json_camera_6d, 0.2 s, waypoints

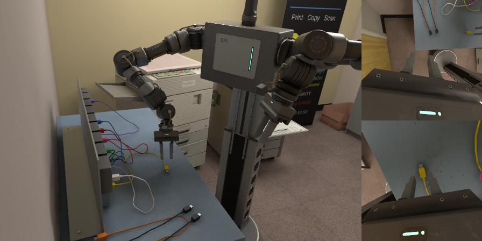R -65 167 1336, 2 100 3, -98 2 -19, 32. L 238 45 866, -39 85 35, -13 -43 89, 32. Base. Camera 789, 6 -90 -43
{"right": {"position": [-0.065, 0.167, 1.336], "rotation": [0.191, 0.024, -0.981, -0.981, 0.024, -0.190], "gripper": 0.032}, "left": {"position": [0.238, 0.045, 0.866], "rotation": [-0.912, -0.305, -0.275, -0.125, -0.430, 0.894], "gripper": 0.032}, "base": [0.000, 0.000, 0.000]}

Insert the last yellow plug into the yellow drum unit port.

{"right": {"position": [-0.066, 0.186, 1.337], "rotation": [0.188, 0.014, -0.982, -0.982, 0.030, -0.187], "gripper": 0.032}, "left": {"position": [0.238, 0.045, 0.866], "rotation": [-0.912, -0.306, -0.275, -0.125, -0.430, 0.894], "gripper": 0.032}, "base": [0.000, 0.000, 0.000]}
